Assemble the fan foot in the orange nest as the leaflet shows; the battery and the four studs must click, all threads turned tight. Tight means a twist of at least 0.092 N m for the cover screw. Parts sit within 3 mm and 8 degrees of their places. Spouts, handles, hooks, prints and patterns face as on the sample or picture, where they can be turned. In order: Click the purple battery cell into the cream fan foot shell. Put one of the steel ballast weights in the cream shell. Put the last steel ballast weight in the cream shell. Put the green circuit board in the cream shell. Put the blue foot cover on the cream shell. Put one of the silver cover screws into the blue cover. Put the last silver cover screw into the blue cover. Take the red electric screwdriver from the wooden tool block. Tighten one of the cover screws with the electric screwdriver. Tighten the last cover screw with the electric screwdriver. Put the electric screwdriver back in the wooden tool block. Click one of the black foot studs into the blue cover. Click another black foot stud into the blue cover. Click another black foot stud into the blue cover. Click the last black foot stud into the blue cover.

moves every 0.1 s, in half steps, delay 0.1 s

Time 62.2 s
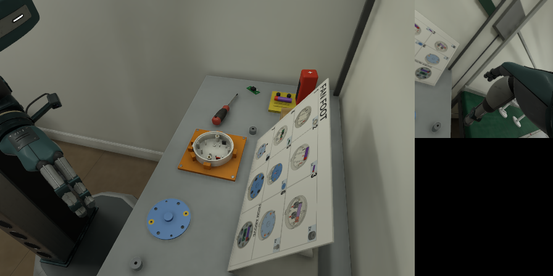C546 R439593311537588469561452437096t515488623i521606624m504606625e420476322

hold
B500500503
B499500510
B498500520
B497500531
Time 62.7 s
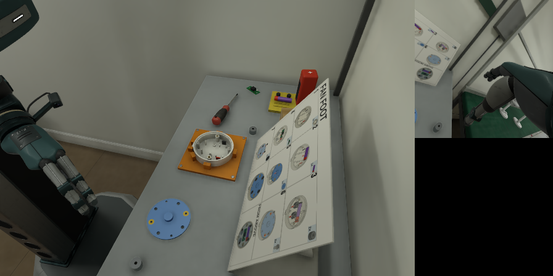C546 R440593313537588470563452439096t515488623i521606624m504606625e421476324

B497500540
R502500501 B496500550
B495500558
B494500565
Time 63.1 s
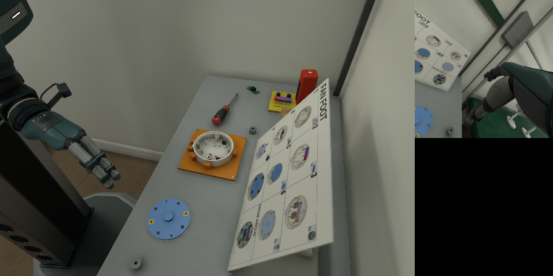C546 R447593326541588475571452448096t515488623i521606624m504606625e426476335

B494500571
R499500502 B493500576
B493499581
B492499584
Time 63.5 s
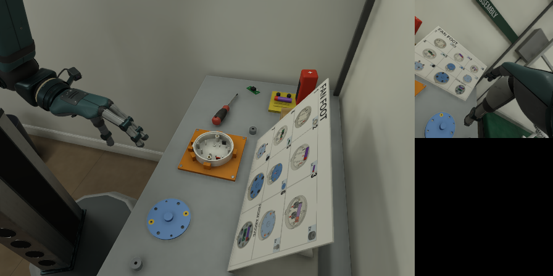C546 R452593345545588483579452462096t515488623i521606624m504606625e430476347

R500498500500500500500 B493499586
R502500501 B493499585
B493499585
B492499582
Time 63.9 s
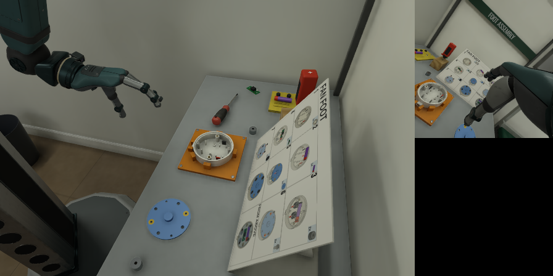C546 R454593375548588496587452485096t515488623i521606624m504606625e432476373

B493499579
R498498499 B493500573
B494500568
B495500561
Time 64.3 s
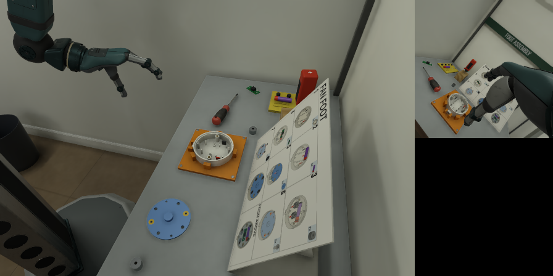C546 R450593397547588507588452503096t515488623i521606624m504606625e428476391

B496500555
B496500545
B497500535
R501500498 B498500525
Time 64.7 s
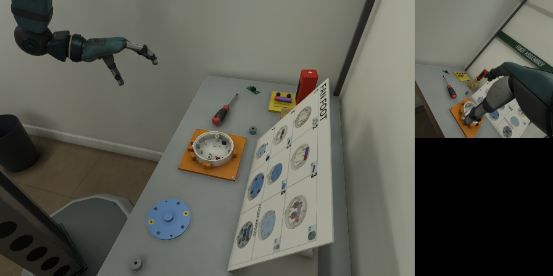C546 R444593410546588513587452515096t515488623i521606624m504606625e424476402

B498500516
R501500498 B500500505
B508500492
B519500477
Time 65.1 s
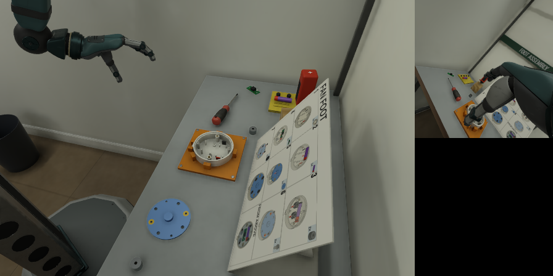C546 R444592412546588514586452517096t515488623i521606624m504606625e424476404

B531499462
R506504502 B542498449
B552497439
R501502498500500500500 B559496432
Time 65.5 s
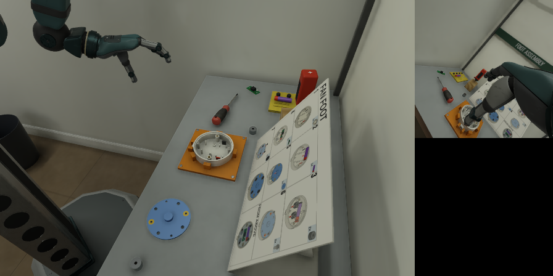C546 R457593410547588508587452507096t515488623i521606624m504606625e434476403

B564496426
R501500498 B567495423
B568495422
B566495424
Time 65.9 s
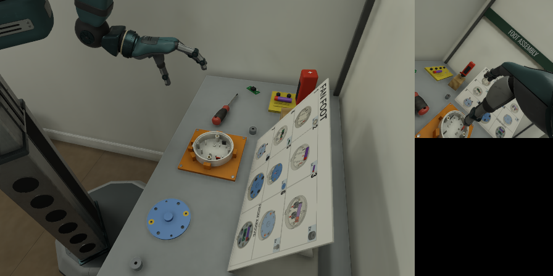C546 R485593399548588496587452486096t515488623i521606624m504606625e464476397

R501500498 B561496430
B555496437
B547497446
B537498458
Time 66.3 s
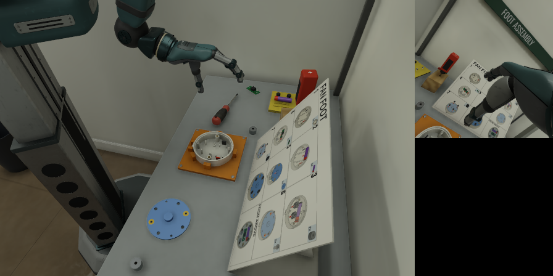C546 R504593387546588488583452471096t515488623i521606624m504606625e479476391

R497500500 B526499471
R496498502 B513499485
R496498502
hold
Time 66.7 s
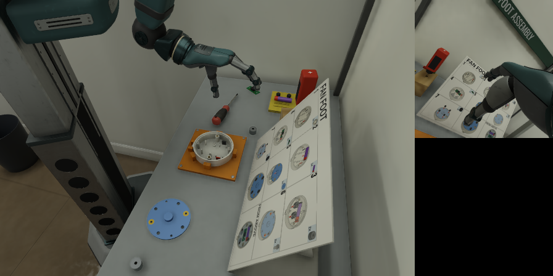C546 R511593382546588485581452466096t515488623i521606624m504606625e489476386

hold
hold
B500500500
Rm500498500
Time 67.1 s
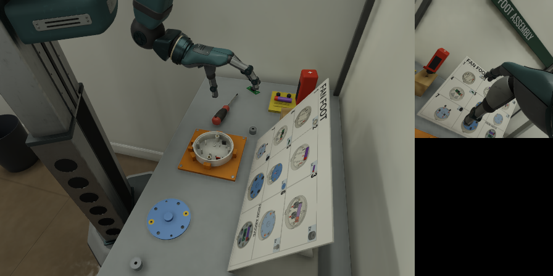C546 R511593382546588485581452466096t515488623i521606624m504606625e489476386

Ri498500500m500481499
Ri496500500m500456485
Ri495500500m501444462
Rm502458456
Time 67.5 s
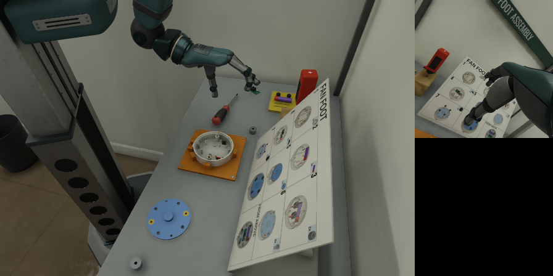C546 R511593382546588485581452466081t515488623i518606624m504562610e489476386

Ri498500500m502481468
hold
Rm501498493
Rt500501500i499499500m500500495
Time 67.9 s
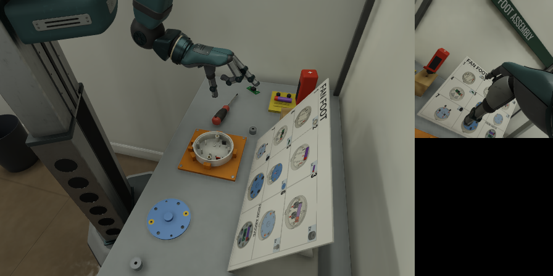C546 R511593382546588485581452466071t515488623i516605624m506543578e489476386

R504506508502498501500t500511501i499489501
R509514523506496502500t500509501
R520528542510492503500t500508501
R529542563515488504500
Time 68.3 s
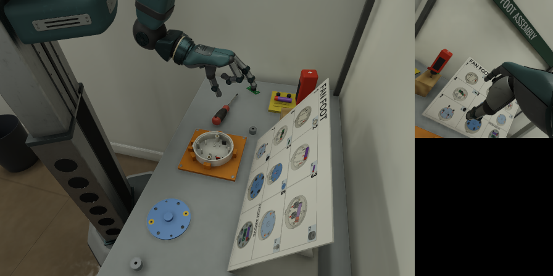C546 R512596386545589490582454466057t515497624i515594625m506544574e491478389

R542554578519484508500t500509501i501491501m500500499
R550562590521482509500t500501500i500497500m500499500
R559566595522484511500t500507501i500492501m500500499
R562568595523486513500t500499500i500503500m500500501
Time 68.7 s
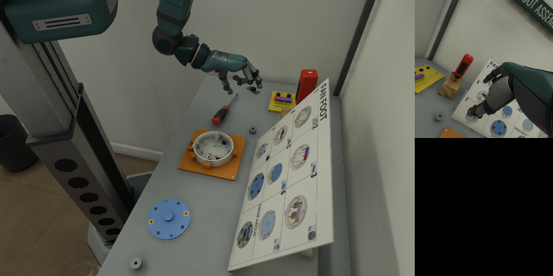C546 R522608404540591508589464470049t515502625i515589625m506543574e497485402

R567568592521488515500
R570568588520490514500
R575568585520494514500t500499499
R579568583520496517500
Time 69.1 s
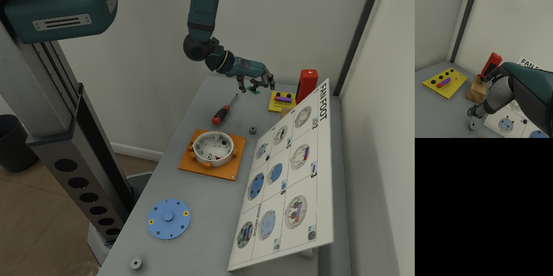C546 R534621421530593522593476472051t515502625i515592626m506543575e499491412

R583568579517498517500
R585566576517500517500
R582562567516502516500
R575554557511504515500
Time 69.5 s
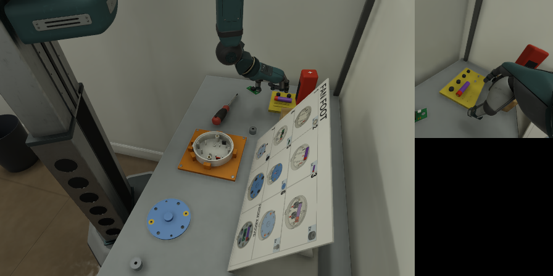C546 R551635438519592534595491471051t515502624i515592626m506543575e501501422

R559542541510504510500
R542528527506504508500
R525516513
hold
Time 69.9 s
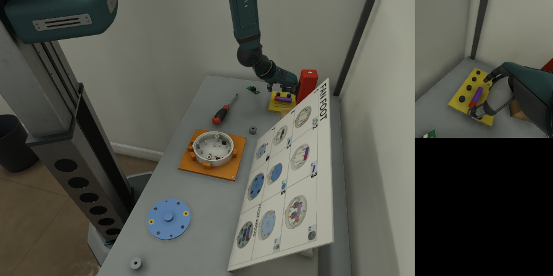C546 R562644446513591539595500468051t515502624i515592626m506543575e501513427

hold
hold
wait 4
R500510500501502498500
R500522500
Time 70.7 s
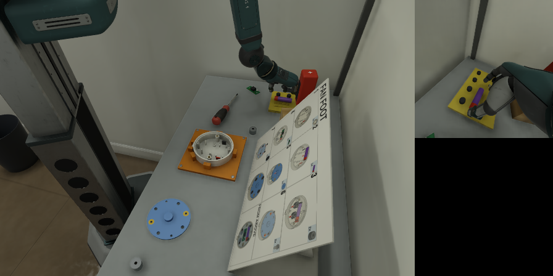C546 R562644446513591539595500468051t515502624i515592626m506543575e501513427

R500532500503502500500
R503532500503502500500
R501530498
R501522498
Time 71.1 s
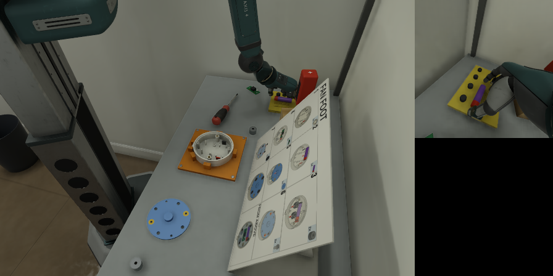C546 R562649446514591540594500467051t515502624i515592626m506543575e501519427

R498512499
hold
hold
Rt500506500i500496500
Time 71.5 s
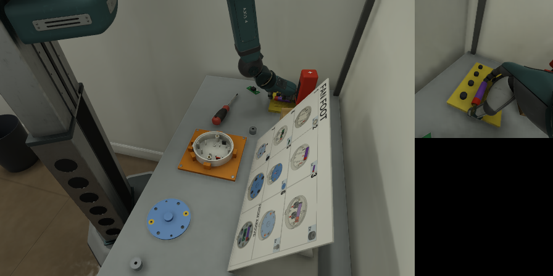C546 R563652446514591540594500466051t515502624i515592626m506543575e501522427

hold
Rt500506500i500496500
Rt500505500i500496500
Rt500505500i500496500
Rt500505500i500496500
Rt500503500i500498500m500500499
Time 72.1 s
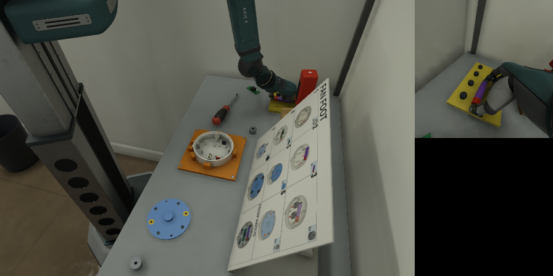C546 R562652446514591540594500466041t515509624i515586625m506543575e501522427

Rt500507500i500492500m500500497
Rt501512500i501487500
Rt501513499m500500497
Rt500514499i501487499m500500497
Rm500500497
Rm500500497
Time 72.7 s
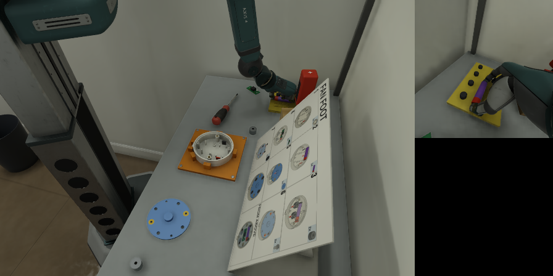C546 R562652446514591540594500466039t515510624i515585625m506544569e501522427

Rm500500497
hold
R500498500m500500497
R500484500
R495468496500502500500t501514499m500500497
R471458484
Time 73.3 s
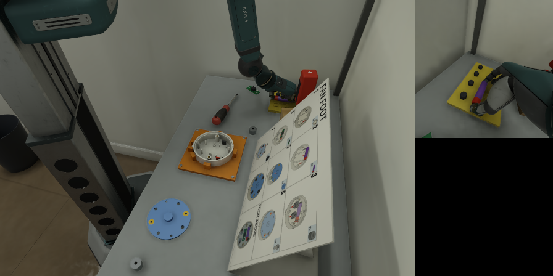C546 R562650446514591540594500466039t515510624i515585625m506544565e501518427

R442462470500504500500
R413474457500506500500m500501499
R397492449500508500500
R394510449500510500500
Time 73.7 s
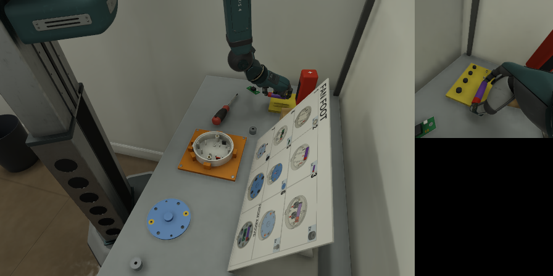C546 R549643439516591539593500463039t515510624i515585625m506544563e502510424

R405522455500510500500
R426536465
R448544475500506500500
R473542486
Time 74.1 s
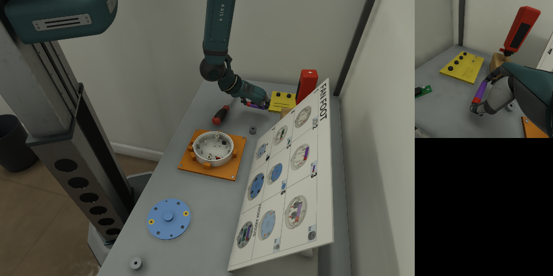C546 R532648430518590539591499458039t515510624i515585625m506545563e502516419

R491536495
R500522500499500502500
hold
hold
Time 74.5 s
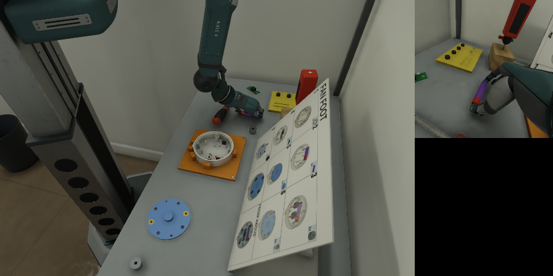C546 R529655429518590539590500457039t515510624i515585625m506545563e502521419

R502498501492492504500
R503498503482480506500
R505496504472468508500
R503496505464456509500
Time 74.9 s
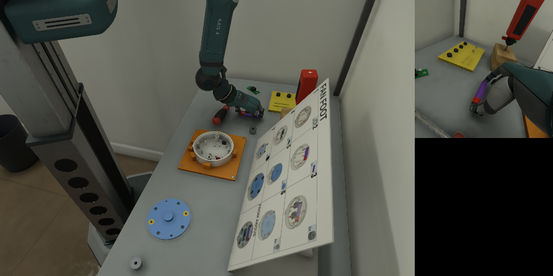C546 R529655429514593534593500463039t515510624i515585625m506545563e502519419

R504496508458446507500
R504498508457442506500
R501498508457440501500
R500498510457440496500
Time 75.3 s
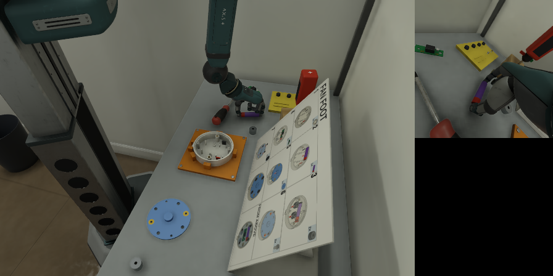C546 R530654430501600506600499503039t515510624i515585625m506545563e502514422

R497500510458438491500
R495502509459440487500
R494502508458442481500
R492502506459444477500
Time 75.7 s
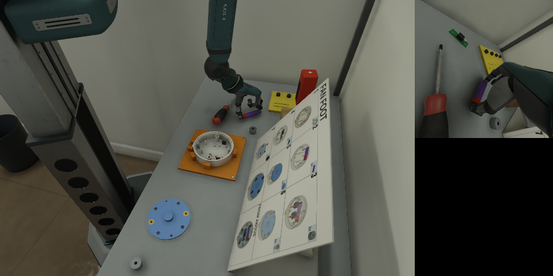C546 R530654430509598481591499540039t515510624i515585625m506545563e502514425

R492502504462450471500
R492504504466456469500
R493504502473468476500
R496504502481478482500t501510500i500490500
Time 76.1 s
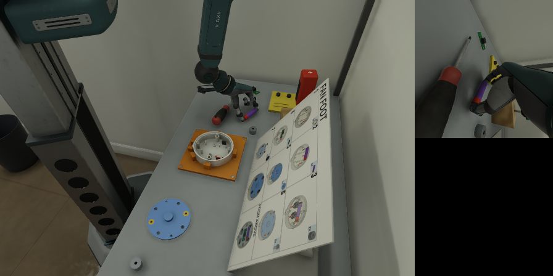C546 R529654431537585464571499571039t515510624i515585625m506545563e501520429

Rt500503500i500497500
R497500500497496497500t500499500i500501500
R500498500t500497500i501503500
Rt500495500i500505500
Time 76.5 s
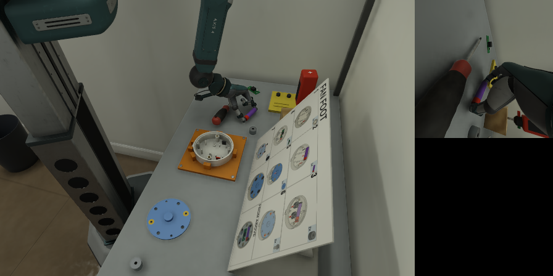C546 R529654431548579461563500577042t516509625i515587625m506545563e500523429

hold
Ri500502500m500499503
Rt500498500m500500506
Rm500498507
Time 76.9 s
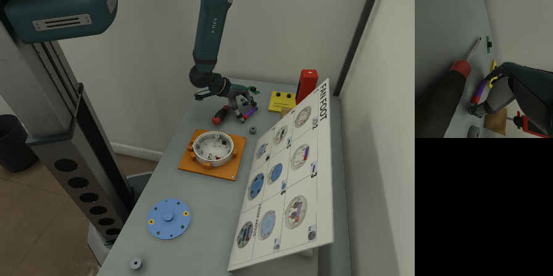C546 R529654431548579461563500577048t515505625i515591625m506544564e500523429

Rm500500506
Rm500500505
hold
Rm500500503
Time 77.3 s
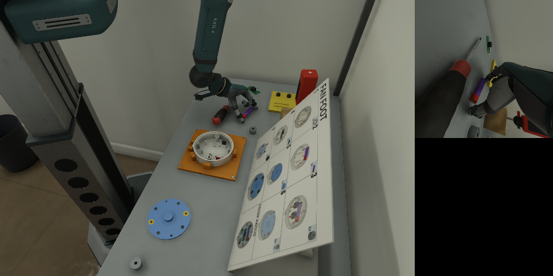C546 R529654431547579461563500577048t515504625i516590625m506544572e500523429

R500498500
R500482500503504500500m500500501
R500466500510510500500t500505500i500494500
R501468498533530504500t500511500i500488500
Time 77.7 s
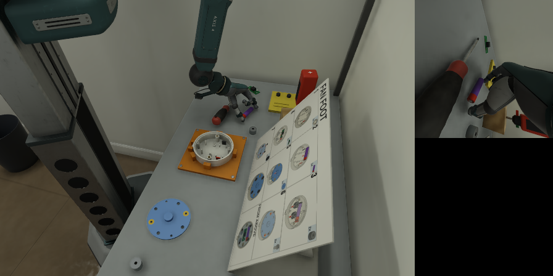C546 R529652431547579461565499576048t515504625i516590625m506543574e501522429

R504478495557550506500i500488500
R504488493572564507500t500510500i500488500
R502494491577568507500t500509500i500488500
R499498492580568506500t500509500i500495500
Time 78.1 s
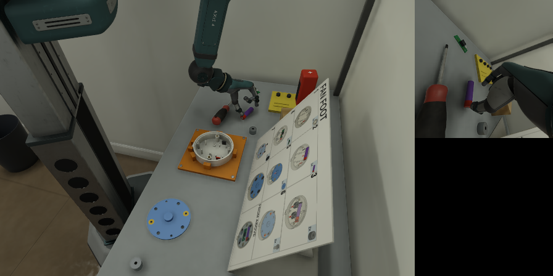C546 R529648431531594487590475536027t515517625i516574626m506543574e502518425

R499502492581568505500t500508500i500495500
R499502492583566503500t500502499i500495499m500500499
R496504492583566503500t500503500i500498500m500501500
R496506492583562503500t500503499i500497499m500500499
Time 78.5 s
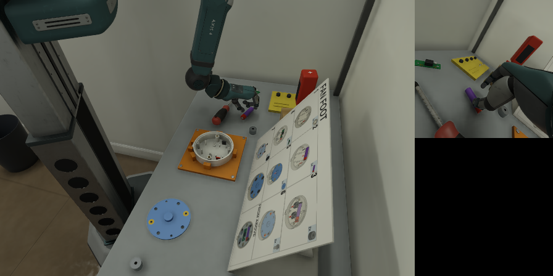C546 R529649431530592524595474482018t515523624i516568625m506543574e502521422

R496510492578558502500t500502500i500501500m500500501
R495516493564546501500
R497522495546532501500
R498530496523516501500i499500500
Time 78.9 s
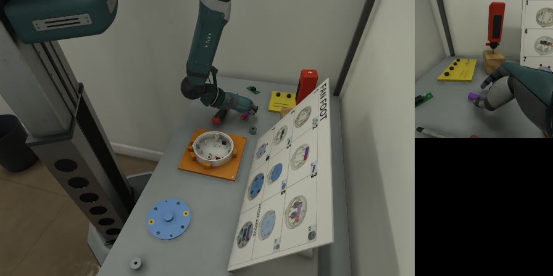C546 R528651431544572554579498439016t516525624i516569625m506544575e501530420

R500530497508506499500t499504500i499497500
R498520499t500504500
Rt500504500i500496500
Rt499504500i500496500
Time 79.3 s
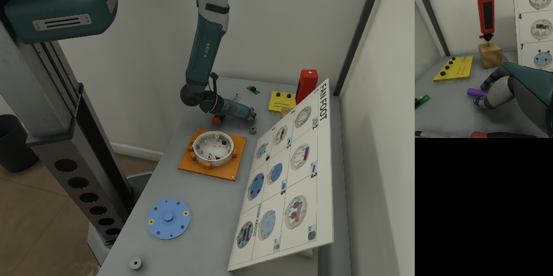C546 R528655431546569556577500437012t516528624i515566625m506544575e500535419

Rt499504500i500496500
Rt499504500i500496500
Rt499505500i500496500
Rt499505500i501496500
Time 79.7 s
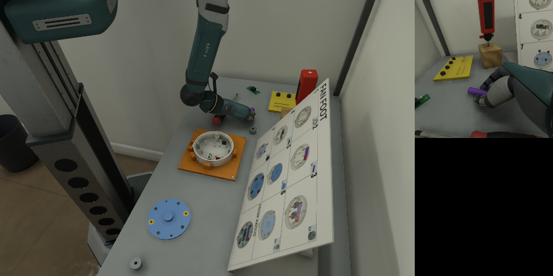C546 R528655431546569556578500437007t516531625i515562626m506544575e500535419

Rt499502500i500499500
Rt499505498i501496499m500500499
Rt499509497i501492497m500500497
Rt499510497i501491497
Rt500507498i501493498m500500497
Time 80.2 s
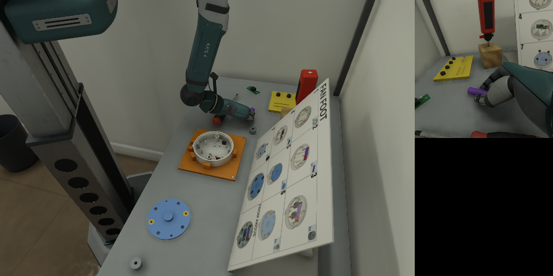C546 R528655431546570556578500437005t516532625i516560625m506544572e500535419

Rt499505499i500497499m500500497
Rm500500497
Rm500500497
hold
R501500498499500502500
R503500500492496506500
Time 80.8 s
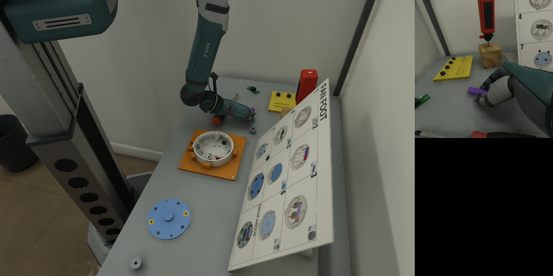C546 R528655431545570555578500437005t516532625i515561625m506544568e500535419

R504498501484490510500
R505496504473480517500i501495499
R506494505465472523500i501496499
R506494505460464524500i501495499
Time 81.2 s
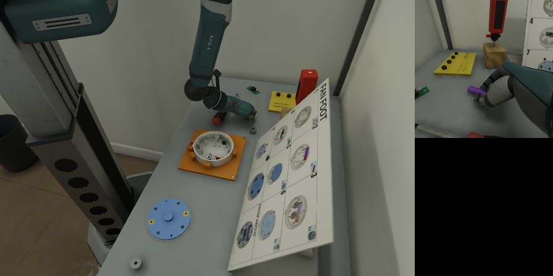C546 R528655431530583547585499448005t517532625i516561625m506544568e501526420

R506496505458458523500
R506496505456454518500
R508496506457450514500
R505498507458448510500
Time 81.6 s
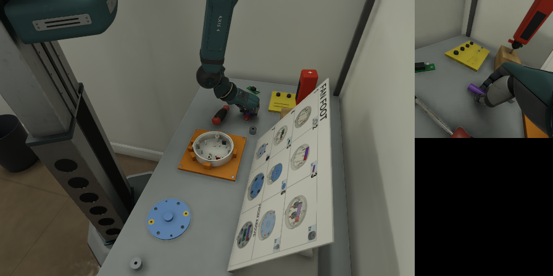C546 R529655431509595528596499473005t517533625i516561626m506544568e502519421

R504498508461448507500
R501498508465452502500
R501500508470456499500
R501500506477466499500
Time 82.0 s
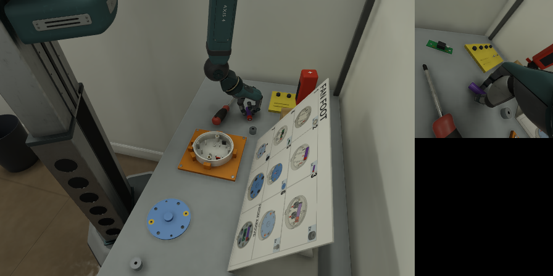C546 R529654432500600503600500508005t516533625i516561626m506544568e502514423

R499500504486478499500t500503499i500496499
R499500502493488499500t500501500i500499500
Rt500499500i500501500
R500500500500500500500t500497500i500503500
